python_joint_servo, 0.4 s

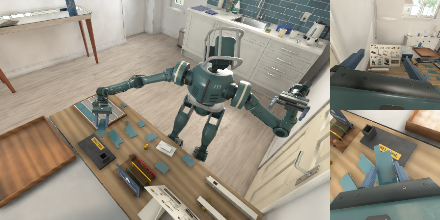R joints 43 59 -19 68 -95 71 -39, 585 -493 85, 60 32 -73, 47 -88 -1, 49. L joints 20 66 59 129 -85 84 5, 323 380 455, 95 -32 -7, -32 -93 -18, 110. Torso joints 265. Base. Camera 1057 99 936, -66 -26 -70, -45 89 9
right.servo_j([0.744, 1.030, -0.333, 1.179, -1.667, 1.241, -0.688])
right.gripper.move(0.049)
left.servo_j([0.350, 1.150, 1.029, 2.254, -1.488, 1.465, 0.087])
left.gripper.move(0.110)
torso.move(0.265)
base.move(0.000, 0.000, 0.000)

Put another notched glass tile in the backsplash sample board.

right.servo_j([0.677, 1.082, -0.383, 1.332, -1.996, 1.051, -0.051])
right.gripper.move(0.040)
